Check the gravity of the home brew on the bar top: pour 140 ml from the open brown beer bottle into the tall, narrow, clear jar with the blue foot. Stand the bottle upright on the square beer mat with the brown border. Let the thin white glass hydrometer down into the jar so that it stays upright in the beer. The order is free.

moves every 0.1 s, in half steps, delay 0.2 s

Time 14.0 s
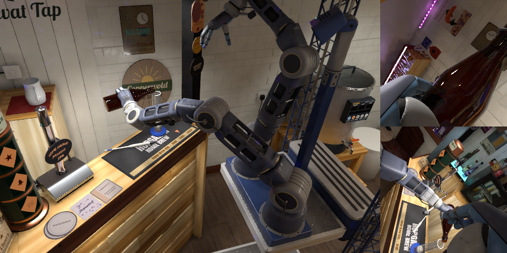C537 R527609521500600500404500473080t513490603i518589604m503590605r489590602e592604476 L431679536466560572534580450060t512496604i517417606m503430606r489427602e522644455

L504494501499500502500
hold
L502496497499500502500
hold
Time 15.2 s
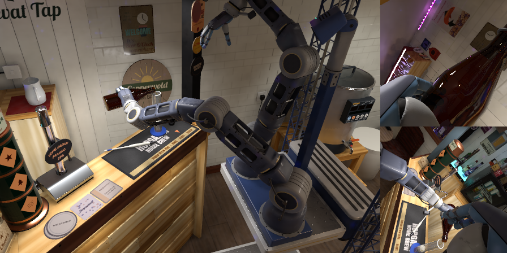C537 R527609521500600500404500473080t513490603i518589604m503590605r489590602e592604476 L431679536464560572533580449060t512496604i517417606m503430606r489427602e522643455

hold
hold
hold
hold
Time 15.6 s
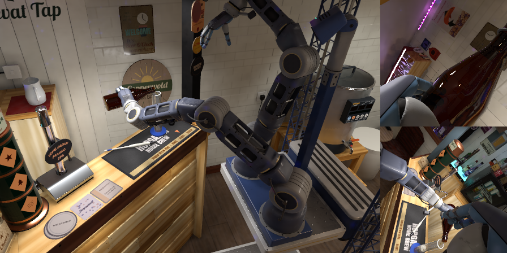C537 R527609521500600500404500473080t513490603i518589604m503590605r489590602e592604476 L431678536464560572533580449060t512496604i517418606m503430606r489427602e522643455

L503494499499500502500
hold
hold
hold
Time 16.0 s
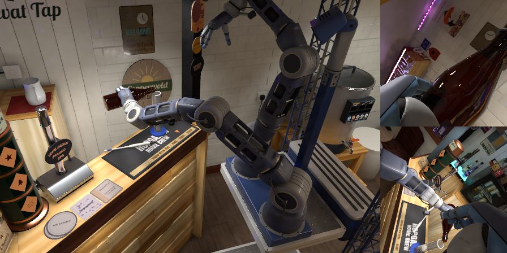C537 R527609521500600500404500473080t513490603i518589604m503590605r489590602e592604476 L431678536464560571532580449060t512496604i517418606m503430606r489427602e522643455

L504494498499500502500
hold
hold
hold
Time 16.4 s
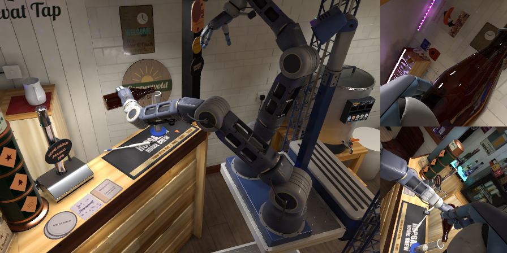C537 R527609521500600500404500473080t513490603i518589604m503590605r489590602e592604476 L431678536464560571532580449060t512496604i517418606m503430606r489427602e522643455

L503496499
hold
L503496499499500502500
hold
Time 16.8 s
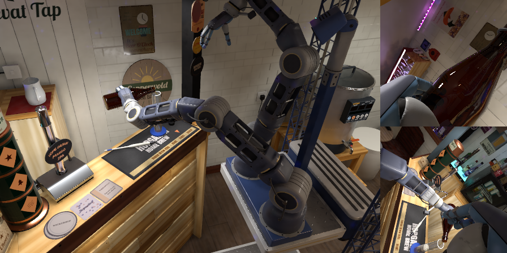C537 R527609521500600500404500473080t513490603i518589604m503590605r489590602e592604476 L431678536464560571532580449060t512496604i517418606m503430606r489427602e523643455

hold
L503494499
hold
hold
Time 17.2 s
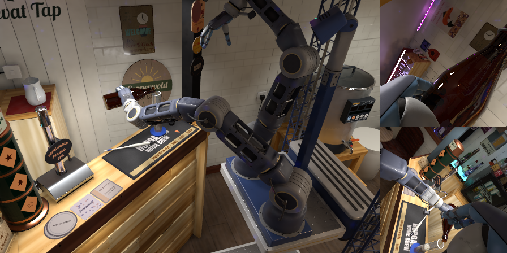C537 R527609521500600500404500473080t513490603i518589604m503590605r489590602e592604476 L431678536463560571531580448060t512496604i517418606m503430606r489427602e523643455

hold
hold
hold
hold
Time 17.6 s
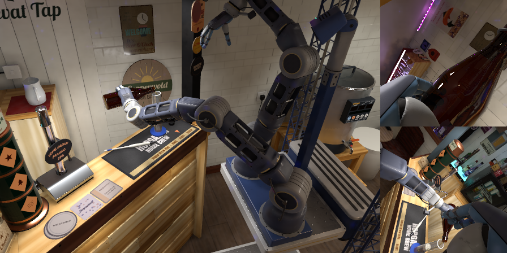C537 R527609521500600500404500473080t513490603i518589604m503590605r489590602e592604476 L431678536463560571531580448060t512496604i517418606m503430606r489427602e523643455

L504498498
hold
hold
hold
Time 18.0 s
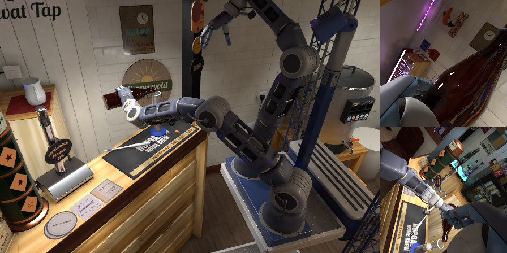C537 R527609521500600500404500473080t513490603i518589604m503590605r489590602e592604476 L431678536463560571531580448060t512496604i517418606m503430606r489427602e523643455

hold
hold
hold
hold
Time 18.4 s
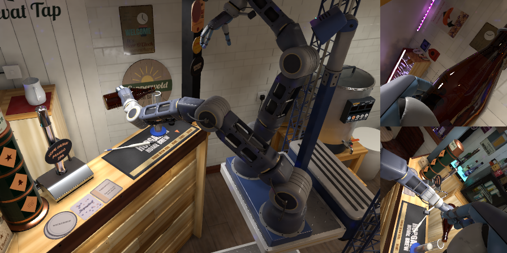C537 R527609521500600500404500473080t513490603i518589604m503590605r489590602e592604476 L431678536463560571531580448060t512496604i517418606m503430606r489427602e523643455

hold
hold
hold
hold
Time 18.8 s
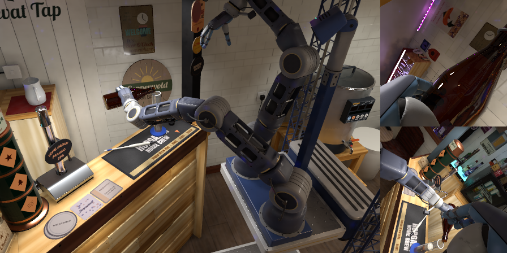C537 R527609521500600500404500473080t513490603i518589604m503590605r489590602e592604476 L431678536463560571531580448060t512496604i517418606m503430606r489427602e523643455

hold
L503494499
L504494501499500502500
hold
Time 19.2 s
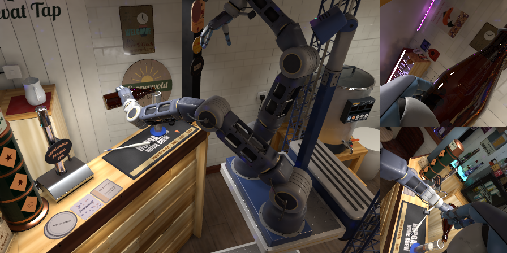C537 R527609521500600500404500473080t513490603i518589604m503590605r489590602e592604476 L431678536463560571531580448060t512496604i517418606m503430606r489427602e523643455

hold
hold
hold
hold
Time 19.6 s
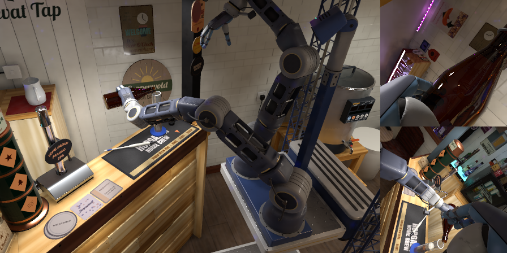C537 R527609521500600500404500473080t513490603i518589604m503590605r489590602e592604476 L431677536463560571531580448060t512496604i517418606m503430606r489427602e523643455

L503502499502500497500
L501508498506500492500
L502516497509500487500
L506520499509500482500
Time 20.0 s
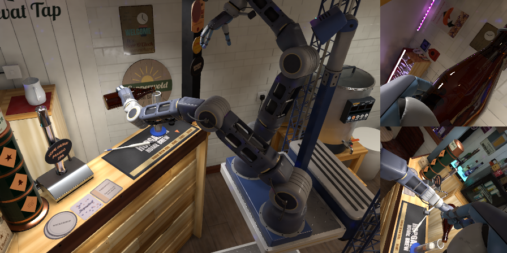C537 R527609521500600500404500473080t513490603i518589604m503590605r489590602e592604476 L431678536464560571532580449060t512496604i517418606m503430606r489427602e523643455

L504520501512500479500
L504516501512500482500
L504514501511500483500
L506512502507500486500
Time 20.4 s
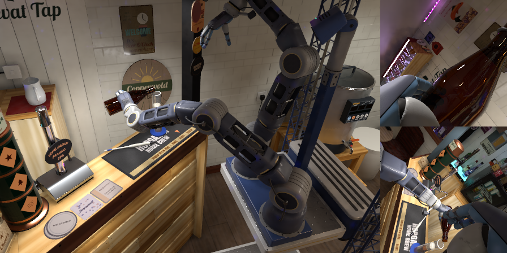C537 R527609521500600500404500473080t513490603i518589604m503590605r489590602e592604476 L431683536472559576543578455060t513496604i517418606m503430606r489427602e521645455

L504508501505500489500
L506502499
L506500499501500498500
hold
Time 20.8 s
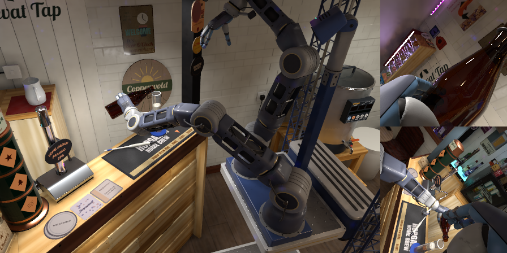C537 R527609521500600500404500473080t513490603i518589604m503590605r489590602e592604476 L432686536478557579551576460060t513496604i517418606m503430606r489427602e519647454

L503496499
hold
hold
hold
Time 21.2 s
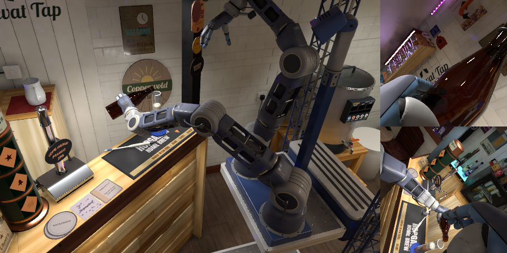C537 R527609521500600500404500473080t513490603i518589604m503590605r489590602e592604476 L432686536478557579551576460060t513496604i517418606m503430606r489427602e519647454

hold
hold
L503498499500500500500
L501500498502500497500
